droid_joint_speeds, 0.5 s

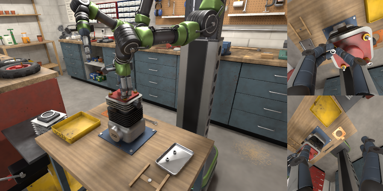R joints 23 15 107 41 -106 121, 535 -335 385, 0 0 -100, -59 -81 0, 126, tips 0 -75 146, 12 74 147, -12 74 147. L joints -22 31 61 39 -92 86, 584 -60 253, 4 0 -100, -45 -89 -2, 3, tips 0 8 145, 12 -12 145, -12 -12 146. Torso joints 829. Base. Camera 1027 395 549, -70 -56 -44, -61 79 -4

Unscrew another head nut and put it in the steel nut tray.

[0.00, 0.00, 0.01, 0.00, 0.00, 0.00, 0.00, 0.000, 0.000, 0.000, 0.000, 0.000, 0.000, 0.000, 0.000, 0.000, -0.15, -0.28, 0.43, -0.92, 0.91, 2.18, 1.00, 0.000, -0.013, -0.006, 0.000, 0.011, -0.004, 0.000, 0.009, -0.005, 0.000, 0.000, 0.000, 0.000]
